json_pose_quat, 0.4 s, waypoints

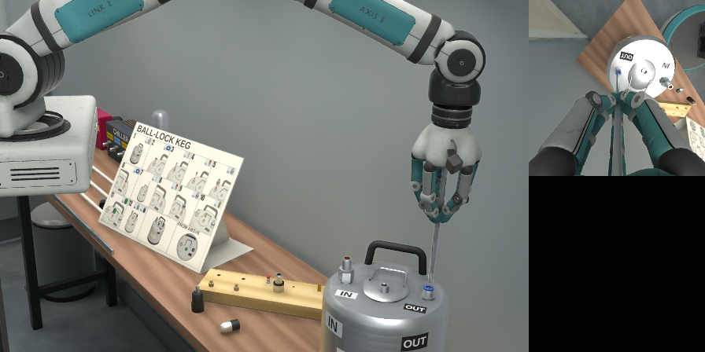R 719 -200 392, 0 0 -100, -30 95 0, 3, tips 0 -9 147, 10 -3 148, 6 8 147, -5 8 148, -8 -1 149. Base. Camera 252 -1190 859, 17 92 -36, 99 -17 2
{"arm": {"position": [0.719, -0.200, 0.392], "rotation": [0.000, -0.152, 0.988, 0.001], "gripper": 0.003, "thumb": [0.000, -0.009, 0.147], "index": [0.010, -0.003, 0.148], "middle": [0.006, 0.008, 0.147], "ring": [-0.005, 0.008, 0.148], "little": [-0.008, -0.001, 0.149]}, "base": [0.000, 0.000, 0.000]}

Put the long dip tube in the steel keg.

{"arm": {"position": [0.719, -0.201, 0.378], "rotation": [0.001, -0.152, 0.988, 0.001], "gripper": 0.000, "thumb": [0.001, -0.001, 0.143], "index": [0.002, -0.001, 0.144], "middle": [-0.002, -0.001, 0.141], "ring": [0.000, -0.001, 0.143], "little": [0.005, 0.001, 0.142]}}
